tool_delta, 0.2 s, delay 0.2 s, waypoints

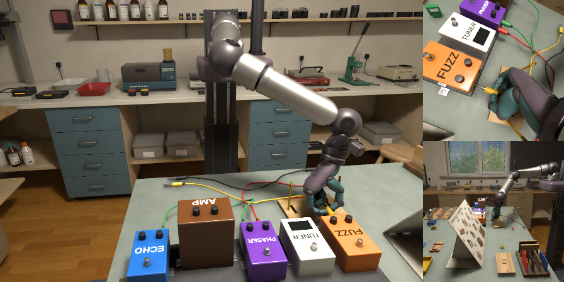R 301 464 564, 37 89 -26, -93 38 -3, 0, tips 17 35 105, 19 57 108, 7 45 63, -10 42 56, -22 42 51. Base. Camera 499, -1 41 91, 100 1 0

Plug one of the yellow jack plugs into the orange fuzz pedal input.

R508500502500500499499t504522485i505477483m500500500r500500500l500500500 B499500500
